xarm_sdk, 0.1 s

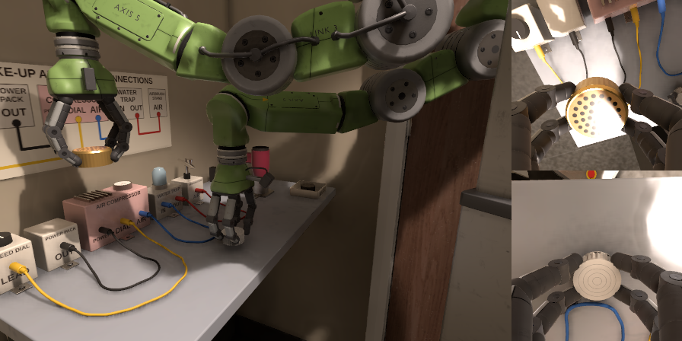R 301 260 833, 0 0 -100, -57 82 0, 26, tips 19 -21 146, 18 21 146, -18 24 146, -18 -23 146. L 323 502 1015, 0 -1 -100, 23 -97 1, 39, tips 19 28 145, 18 -28 145, -18 -28 146, -18 28 146. Base. Camera -240 494 1107, 86 -46 -23, -47 -88 0
right.set_servo_cartesian([301.2, 259.6, 833.2, 179.9, 0.0, -145.4])
right.set_gripper_position(176)
right.move_thumb(18.7, -20.7, 146.0)
right.move_index(18.4, 21.5, 145.9)
right.move_middle(-18.4, 23.6, 146.0)
right.move_ring(-18.4, -22.6, 145.9)
left.set_servo_cartesian([323.4, 502.3, 1015.2, 179.6, 0.1, 13.4])
left.set_gripper_position(264)
left.move_thumb(18.8, 27.7, 145.5)
left.move_index(18.4, -27.5, 145.5)
left.move_middle(-18.4, -27.8, 145.6)
left.move_ring(-18.4, 28.3, 145.6)
base.move(0.0, 0.0, 0.0)

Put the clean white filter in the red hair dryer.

right.set_servo_cartesian([307.0, 255.2, 873.5, 180.0, 0.0, -145.4])
right.set_gripper_position(73)
right.move_thumb(18.1, -5.3, 140.1)
right.move_index(18.4, -0.4, 137.5)
right.move_middle(-18.4, -0.3, 137.4)
right.move_ring(-18.4, -0.4, 137.4)
left.set_servo_cartesian([323.2, 502.3, 1015.3, 179.6, 0.1, 13.4])
left.set_gripper_position(165)
left.move_thumb(17.8, 0.7, 135.4)
left.move_index(20.4, 11.5, 127.5)
left.move_middle(-16.4, 12.2, 126.6)
left.move_ring(-16.4, -12.7, 125.6)
base.move(-0.1, -0.1, 0.0)
